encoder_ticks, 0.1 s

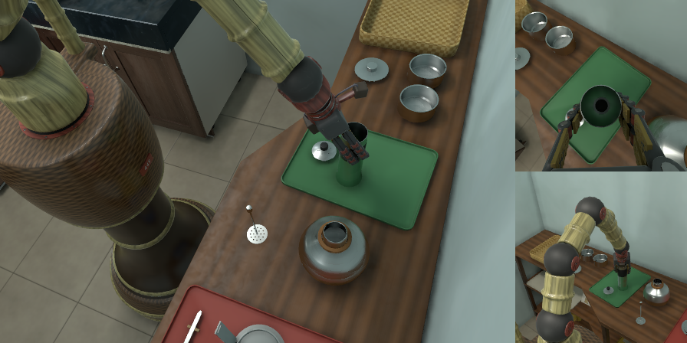R joints -7 28 34 85 46 14 112, 710 137 150, 35 22 -91, 53 -85 0, 59. Torso joints 350. Base. Camera 766 -427 930, -27 47 -84, 94 31 -13
1966,2362,2434,3020,2575,2211,3320,59,350,0,0,2048

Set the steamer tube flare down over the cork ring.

1963,2360,2417,3036,2556,2204,3344,53,350,0,0,2048
